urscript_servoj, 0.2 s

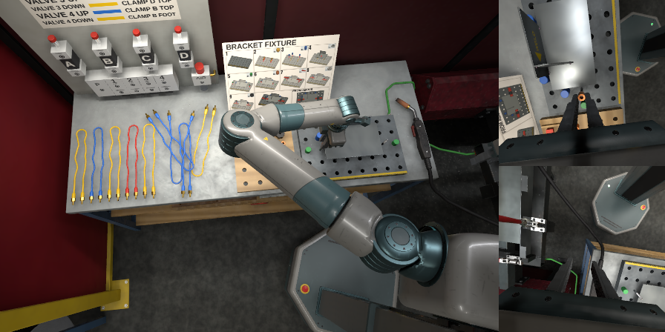R joints 83 43 -93 125 -99 87 -118, 486 -182 161, 0 0 -100, -34 94 0, 46. L joints 78 67 -100 126 -107 76 -9, 449 350 93, 0 0 -100, -94 -33 0, 17. Torso joints 790. Base. Camera -40 532 1199, 29 6 -96, 24 -97 2
servoj([1.4433, 0.7572, -1.6183, 2.1770, -1.7304, 1.5140, -2.0634]) # right
rq_move(163) # right
servoj([1.3610, 1.1646, -1.7404, 2.2000, -1.8601, 1.3314, -0.1584]) # left
rq_move(222) # left
set_torso([0.790])
set_base([0.000, 0.000, 0.0000])

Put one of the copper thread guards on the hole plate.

rq_move(255) # left
